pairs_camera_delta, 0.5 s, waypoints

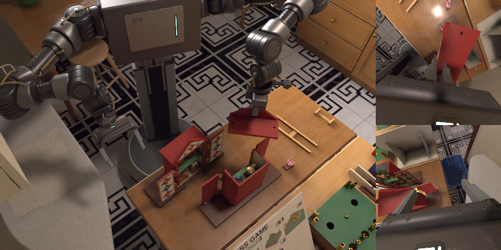R -204 98 1127, 42 88 24, -81 48 -33, 110. L 239 -51 1206, 1 57 82, -15 81 -57, 10. Base. Camera 1314, -1 -58 -82

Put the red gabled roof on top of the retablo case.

R: position x=+0 y=+0 z=+0 rotation rx=+0.1 ry=+0.0 rz=+0.0 | L: position x=-46 y=+98 z=-31 rotation rx=-0.7 ry=-22.4 rz=-32.1 grip=-10 | base forward=+0 left=+0 turn_left=+0.0
